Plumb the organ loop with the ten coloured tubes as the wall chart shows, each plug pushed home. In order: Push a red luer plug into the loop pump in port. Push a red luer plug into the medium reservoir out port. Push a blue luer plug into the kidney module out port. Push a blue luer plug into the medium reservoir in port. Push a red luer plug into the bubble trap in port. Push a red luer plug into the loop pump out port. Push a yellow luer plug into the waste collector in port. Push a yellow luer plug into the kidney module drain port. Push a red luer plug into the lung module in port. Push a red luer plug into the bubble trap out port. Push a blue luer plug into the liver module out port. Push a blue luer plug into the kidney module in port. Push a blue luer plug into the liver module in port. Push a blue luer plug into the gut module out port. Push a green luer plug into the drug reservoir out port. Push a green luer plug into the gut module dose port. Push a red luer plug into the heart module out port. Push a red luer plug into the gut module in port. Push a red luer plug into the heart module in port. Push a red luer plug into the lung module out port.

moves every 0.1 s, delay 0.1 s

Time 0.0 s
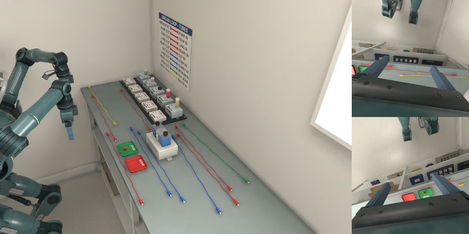C534 R388688500500600501465499594110e366647429 L359687575500600501465500594110e296647614

hold
R500497500 L500497500
R500490500e500491500 L500490500e500491500
R500482500e500482500 L500483500e500482500
R500479500e500478500 L500479500e500478500
R500482500e500480499 L500482500e500480501
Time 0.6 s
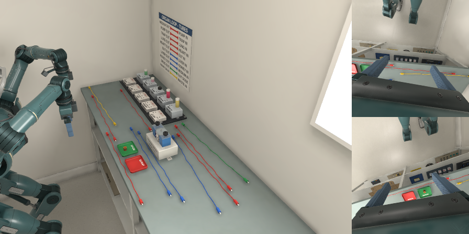C534 R388682500500600501465499594110e366643429 L359682575500600501465500594110e296643614

R500488500e501486499 L500488500e500486501
hold
hold
hold
hold
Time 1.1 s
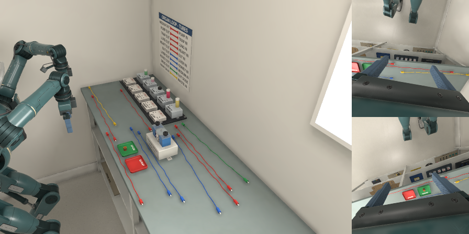C534 R388678500500600501465499594110e367637429 L359678576500600501465500594110e296637614

R508502495499504499460 L506502499501496499460
R518505490499508497460 L513506498503491499460
R527508484499511496460 L519509496504487499460
R531510481498513496460 L522511495505484498460
R532510480498514495460e500503495 L523512496505483498460
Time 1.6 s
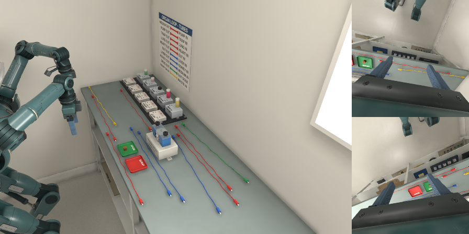C534 R396680495504600499478502597082e367639427 L365680574502600505451496587085e300636611

R532511480498514495460 L523513497505483498460
R533511480498515495460 L522513496505484498460e517495481
R533512480498515495500 L523513495505484497466e517495480
R532511480498514494500 L522513496505483497500e519498480
R532512481497514494500 L521514497505483498500e520500480
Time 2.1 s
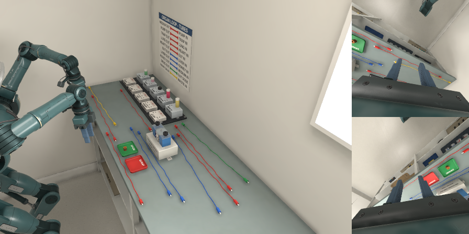C534 R415687484512599493506506600037e368642425 L378688572502599516426491566040e310634601

R532512481497514495500 L521515496505484498500
R532513481498514495500e511513500 L521515496505484498500
R531514480498514495500 L520515496505483498500
R531514480498514495500 L520515496505483497500e522510483
R530514481498514494500e511513502 L519516497505484497500e523514487
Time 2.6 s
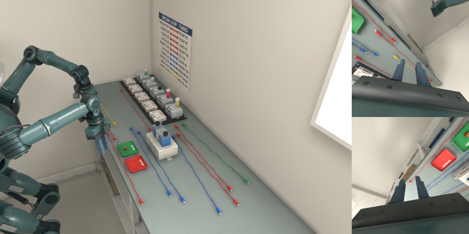C534 R432694473518597485533509594028e373647425 L389696570499597525408489538029e322635590

R530515482498515494500e512515503 L519517497505484498500
R530516481498515495500e512515505 L519518496505483498500
R530516481498514495500e513517506 L517518496505484498500e521518484
R529518482498514495500 L516519497505484498500e521522488
R528519482498514494500 L516520497505483498500e520523486
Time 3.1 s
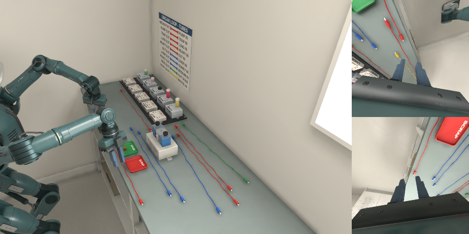C534 R449703463521595476559507581028e379655428 L399705568493594533401490506029e334644581

R527520483497514494500 L515521497505484497500
R527521483497514495500e512520512 L513522497505484497500
R525524484498514495500e513523511 L511523498505483498500e517527487
R522527485498514495500 L509523498505484498500e516529490
R518530488498514494500 L506525498505484498500e513529491
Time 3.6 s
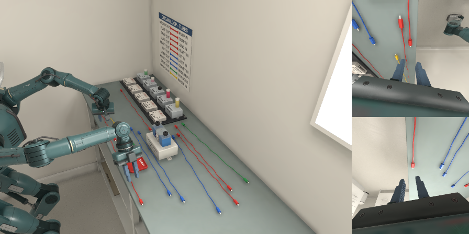C534 R464715454522591466579504561028e386664434 L407718567485591538404495473029e345657573

R513532491498513495500 L504525499505484498500e511526490
R508527494499509497500 L502522499503489498500e508518493
R503520498499505498500 L501517500502494499500e503513499
R500510500 L500510500e502509501
hold
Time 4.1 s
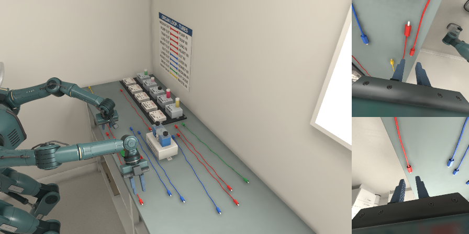C534 R469729450521589459589500546028e390673440 L408729566479589541411500454029e350669569

L500500500
hold
R500502500 L500502500500500500497
R501513499 L499512500500499500500
R501524499501500499500e502514495 L499522500500499499500
R501524499e502516494 L499523500
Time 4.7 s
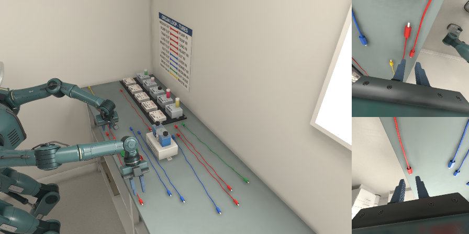C534 R469732450521589459589500546028e390674440 L408731566479589540412500453026e350671569

R500519499 L499519499e503513505
R500515500 L500516500
R500513501 L500514500
R500509500 L500507500
hold
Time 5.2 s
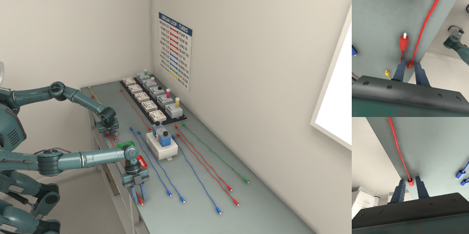C534 R469742450522589460589499546028e391680439 L408741566479589541412501453025e351677571

hold
R500504500500500501472 L500504500499500501475
hold
L501504500500500500500
hold
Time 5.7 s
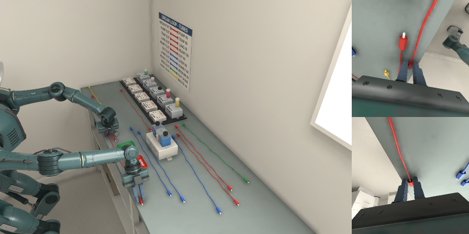C534 R469742450522589460589499546014e391680439 L408741566479589540412500453014e351677571

hold
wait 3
R501492500502501500500 L502494501499498498500
R501478501505503499500 L502483500498497495500
R499462504509506498500 L501472500497494491500
R497455506512509497500 L501468499495491487500
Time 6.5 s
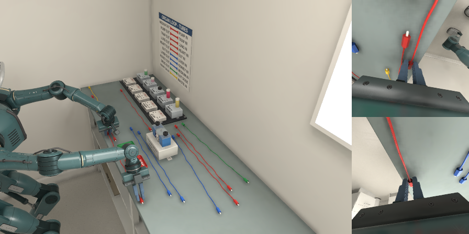C534 R469738450521590463590497544013e391678438 L408738566481590538413502450013e351674573

R498454510514510496500 L503468500494490486500
R497455513515510496500 L503468501494490487500
R496455516515510496500 L502468501495490487500
R495456519514510497500 L502468502495491486500
R494458522514510497500 L503468503495491486500
